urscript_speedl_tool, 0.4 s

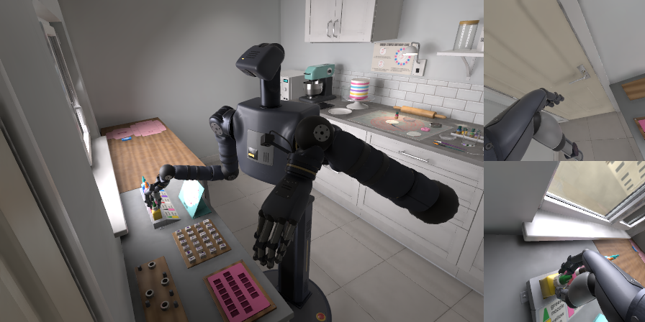R -488 758 1117, 0 100 0, -95 0 32, 22, tips 15 29 124, 24 66 125, 5 65 125, -9 40 58, -21 40 53. L 44 386 424, 0 100 0, 67 0 74, 96, tips 15 12 123, 21 -106 124, 4 -106 125, -13 -107 122, -28 -104 102. Base. Camera 860, -3 44 90, 100 7 0

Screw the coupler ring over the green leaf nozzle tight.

speedl(in_tool([-0.001, -0.001, 0.000, 0.00, 0.01, 2.10]), a=5) # right
rq_move(235) # right
set_thumb([0.000, -0.007, 0.002]) # right
set_index([0.001, 0.005, 0.001]) # right
set_middle([0.003, 0.005, 0.003]) # right
set_ring([-0.002, 0.003, -0.003]) # right
set_little([0.000, 0.002, -0.003]) # right
speedl(in_tool([0.000, 0.000, 0.000, 0.00, 0.00, 0.00]), a=5) # left
rq_move(0) # left
set_thumb([0.000, 0.000, 0.000]) # left
set_index([0.000, 0.000, 0.000]) # left
set_middle([0.000, 0.000, 0.000]) # left
set_ring([0.000, 0.000, 0.000]) # left
set_little([0.000, 0.000, 0.000]) # left
set_base([0.000, 0.000, 0.000])
